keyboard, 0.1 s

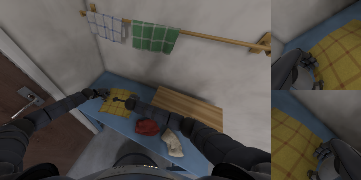R -30 692 406, -7 100 5, 23 -4 97, 36, tips 15 21 125, 21 72 125, 4 72 125, -13 73 122, -28 75 109. L -228 692 458, 10 100 1, -28 3 -96, 36, tips 15 -21 124, 21 -72 125, 4 -72 125, -12 -73 122, -28 -75 109. Base. Head 0 52. Camera 720, 0 79 61, 100 0 0

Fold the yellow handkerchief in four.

R> f2 L> f2 x1
